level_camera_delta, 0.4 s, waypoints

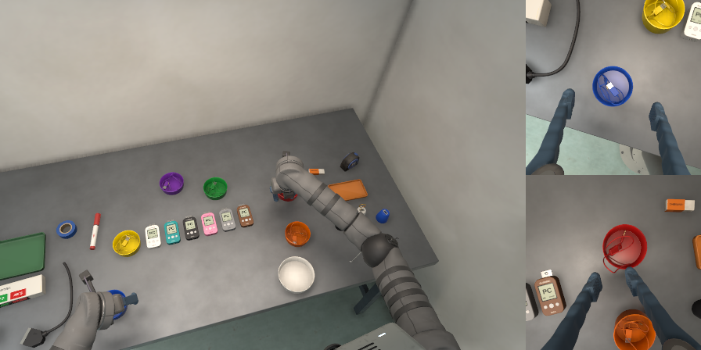R 121 1148 697, 2 96 27, 98 -7 19, 40. L -397 1131 293, -20 94 28, 91 7 40, 124. Camera 1227, 3 83 56, 100 -4 0

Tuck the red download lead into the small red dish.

R495510516499429493555 L500500500
